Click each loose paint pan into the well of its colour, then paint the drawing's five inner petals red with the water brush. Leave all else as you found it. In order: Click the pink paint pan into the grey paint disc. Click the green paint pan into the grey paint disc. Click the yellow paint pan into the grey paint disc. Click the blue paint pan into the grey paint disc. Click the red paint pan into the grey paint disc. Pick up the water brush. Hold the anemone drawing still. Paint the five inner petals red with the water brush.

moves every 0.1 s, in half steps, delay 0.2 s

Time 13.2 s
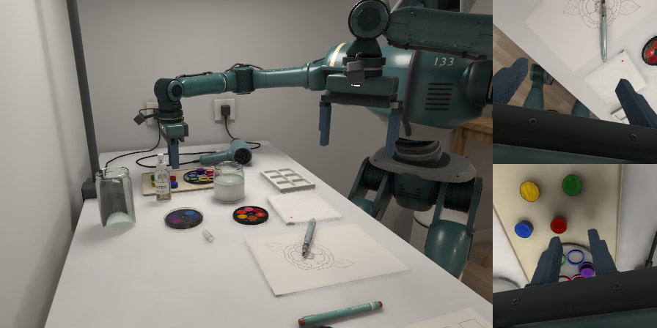C518 R441585493501600499462501592033e493530544 L548545404499600500421500561110e621502391

R475500495502500502500
R492500497
hold
hold
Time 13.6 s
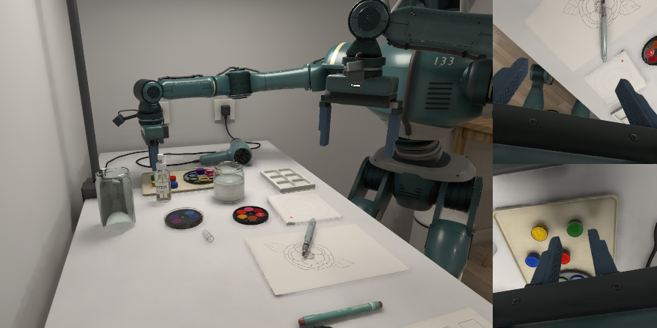C518 R432585491501600500461500592033e492531537 L548545404499600500421500561110e621503391

R500510500
R498518500
R498526500
R500530500
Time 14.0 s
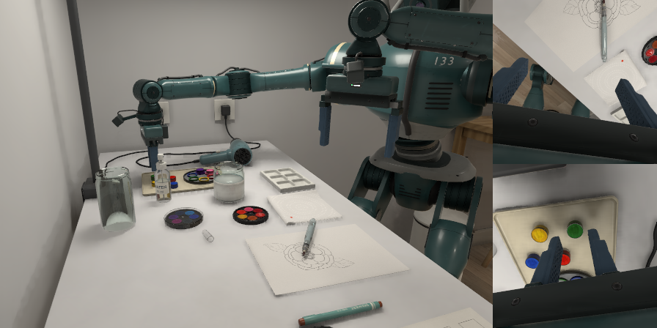C518 R432586491500600500462500592033e492531536 L548545404499600500421500561110e621503391

R500524500
R500514500
R500506500
hold
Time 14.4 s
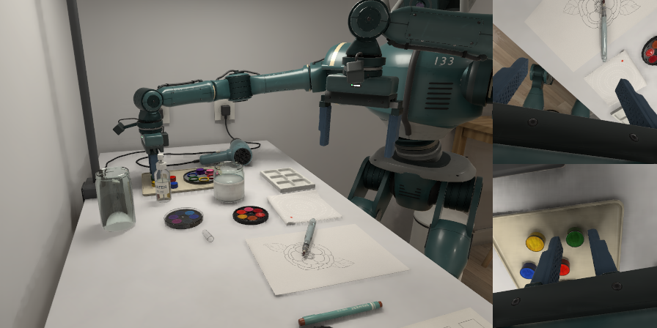C518 R432592491500600500462500592033e492533536 L548545404499600500421500561110e621503391

hold
R500500500500500500479
hold
hold
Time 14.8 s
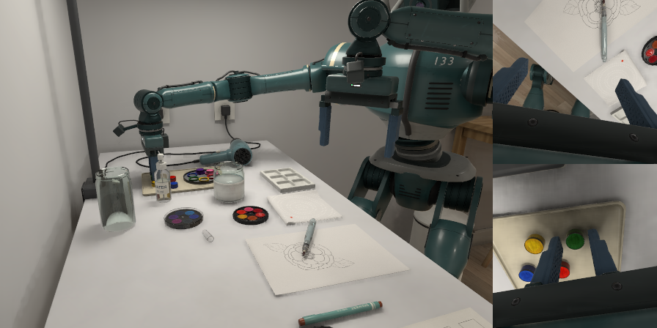C518 R432592491500600500462500592032e492533536 L548545404499600500421500561110e621503391

hold
R500498500
R500490500
R504478499
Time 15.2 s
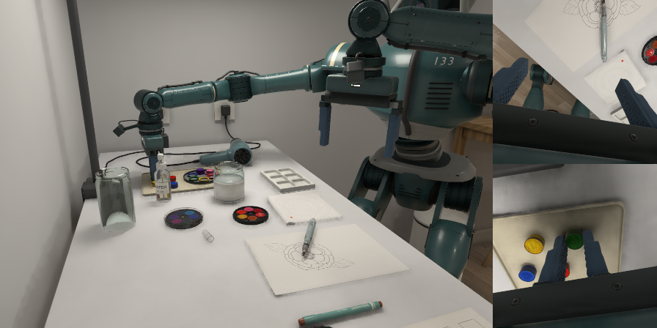C518 R432592491500600500462500592021e492533536 L548545404499600500421500561110e621503391

R520468499
R540466498
R566476497
R586490496
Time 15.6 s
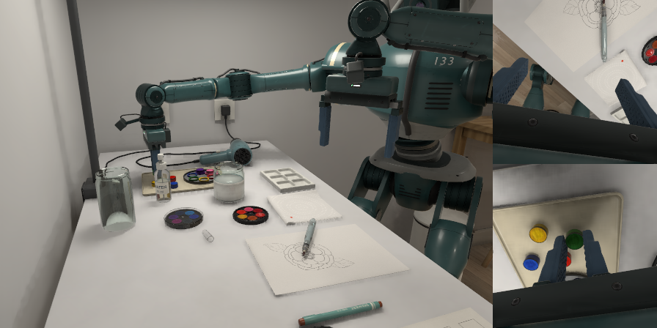C518 R436586491500600500461500592021e493531541 L548545404499600500421500561110e621503391

R592500495
R588506495498502498500
R568514496
R544520498500500498500
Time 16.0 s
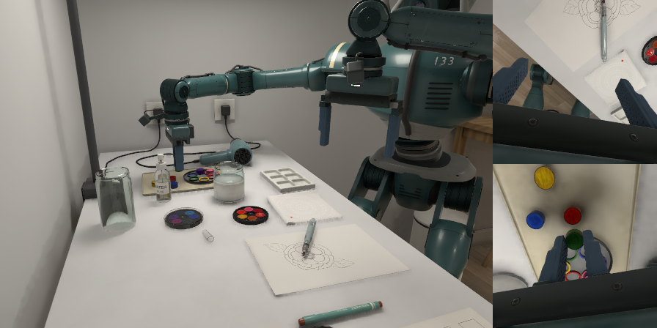C518 R455585490499600500462500592021e496530553 L548545404499600500421500561110e621503391

R522520499
R508514499
hold
R500502500
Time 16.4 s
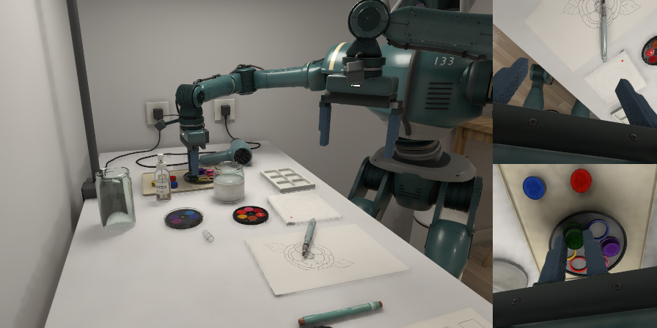C518 R461588490500600500462500592021e497529555 L548545404499600500421500561110e621503391

hold
hold
R500504498
R498506498
R498510498
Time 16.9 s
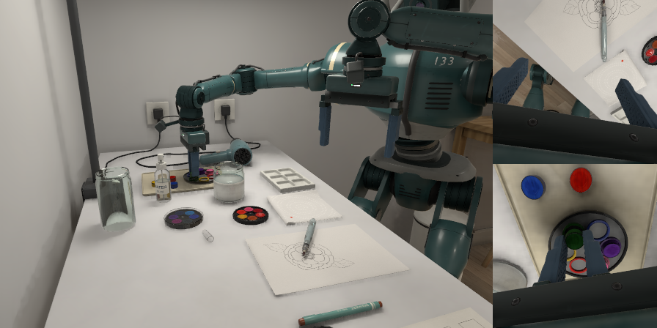C518 R461589490500600500462500592021e497530555 L548545404499600500421500561110e621503391

R500512500
R500514500
R500516500
R500522500
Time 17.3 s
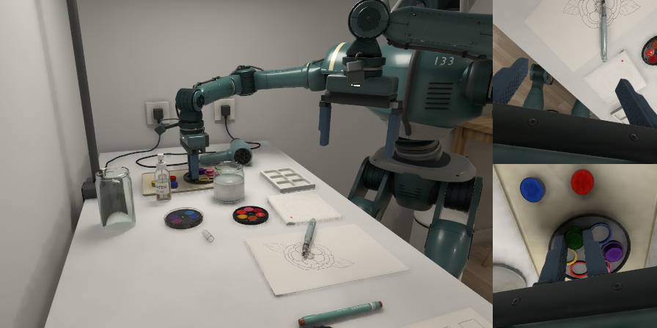C518 R461591489500600500462500592021e497530555 L548545404499600500421500561110e621503391

R500526500
hold
hold
R500514500
R502506500500500500510
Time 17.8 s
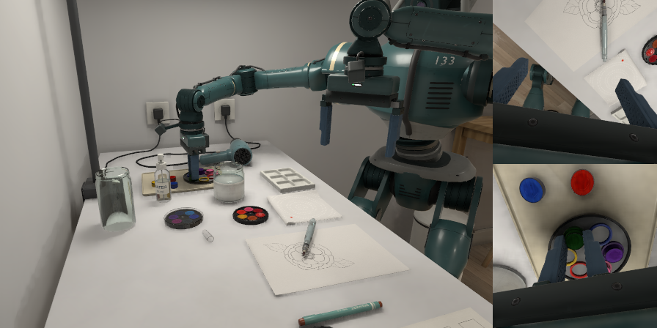C518 R461591489500600500462500593022e497530555 L549545404499600500421500561110e621503391

R502502500500500500508
R500496500
R500494500
R498494500
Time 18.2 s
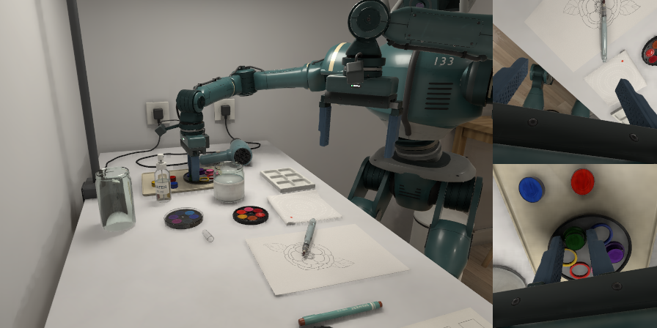C518 R461591489500600500462500592030e497530555 L548545404499600500421500561110e621503391

R498490500
R498484498
R487476494e494494489
R470472488500500500504e491496477
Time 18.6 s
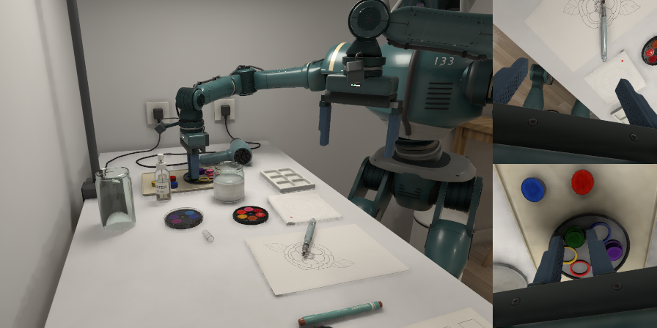C518 R461590489500600500462500592030e497530555 L548545404499600500421500561110e621503391

R447478479e483502454
R427490470
R419500467
R421502467
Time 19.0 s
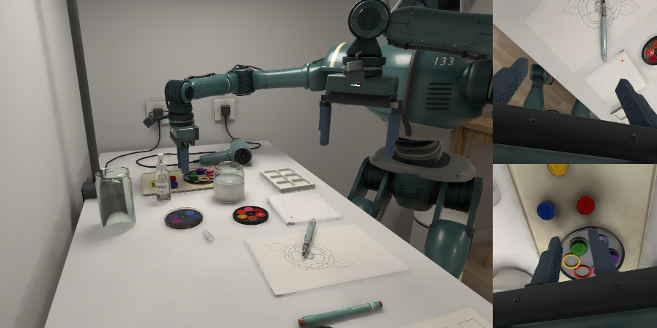C518 R450585485500600500462500592034e494530546 L548545404499600500421500561110e621503391

R438502475
R457500482
R479500491
hold
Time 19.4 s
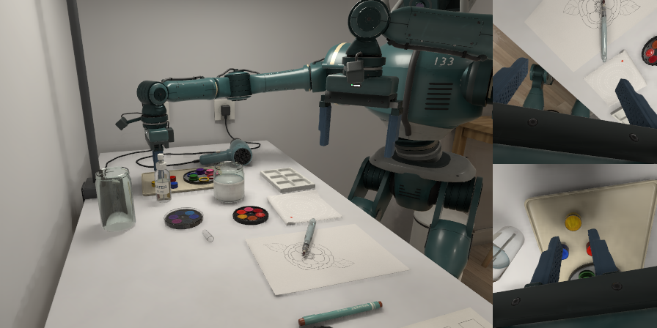C518 R437585480500600500462501592034e491532531 L548545404499600500421500561110e621503391

R498502500
R500502500502500500500
hold
R500500500500500500500
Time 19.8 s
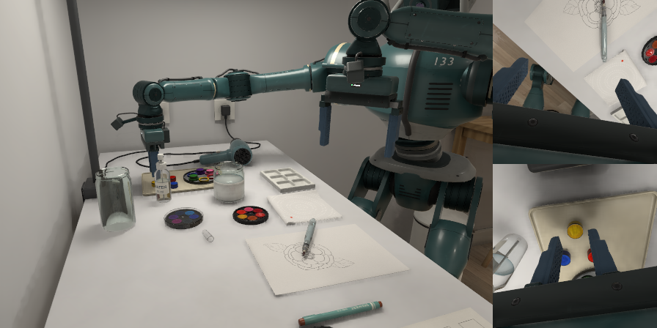C518 R436585479500600500462500592034e491532530 L548545404499600500421500561110e621503391

hold
R500508500
R500518500
R500528500
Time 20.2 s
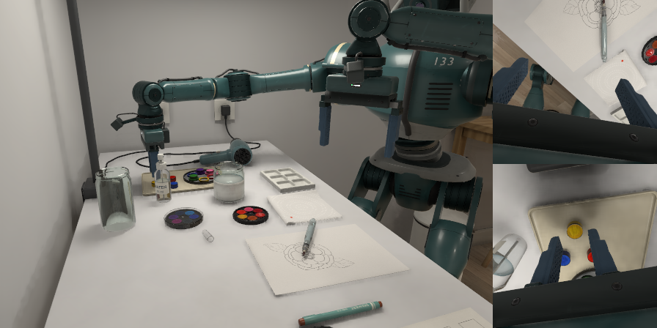C518 R436586479500600500462500592034e491532530 L548545404499600500421500561110e621503391

R502530500
R502524500
R500512500
R500504500
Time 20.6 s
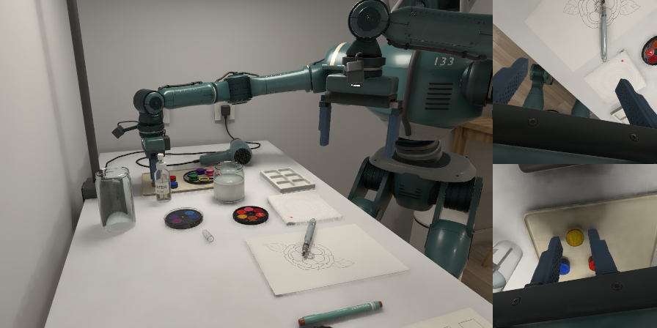C518 R436591479500600500462500592034e492534529 L548545404499600500421500561110e621503391

R500502500
R500500500500500500479
hold
R500500500
hold
